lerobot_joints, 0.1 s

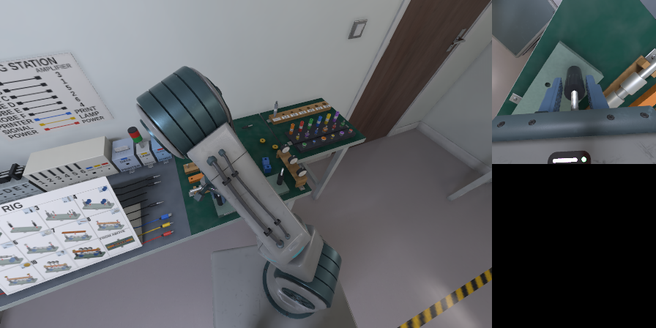R joints -52 36 -26 129 42 23 26, 392 188 71, 0 0 -100, 57 82 0, 34. Torso joints 567. Base. Head -9 52. Camera -1 139 772, 61 -9 -78, -15 -99 0
{"j1.pos": -52.3, "j2.pos": 36.0, "j3.pos": -26.3, "j4.pos": 129.4, "j5.pos": 41.9, "j6.pos": 22.7, "j7.pos": 25.8, "grip.pos": 31, "t1.pos": 567.2, "forward.pos": 0.0, "left.pos": 0.0, "turn_left.pos": 0.0, "pan.pos": -8.5, "tilt.pos": 51.6}

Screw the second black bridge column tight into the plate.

{"j1.pos": -46.7, "j2.pos": 34.4, "j3.pos": -20.0, "j4.pos": 129.4, "j5.pos": 33.0, "j6.pos": 20.8, "j7.pos": 3.6, "grip.pos": 31, "t1.pos": 565.9, "forward.pos": 0.0, "left.pos": 0.0, "turn_left.pos": 0.0, "pan.pos": -8.4, "tilt.pos": 51.6}
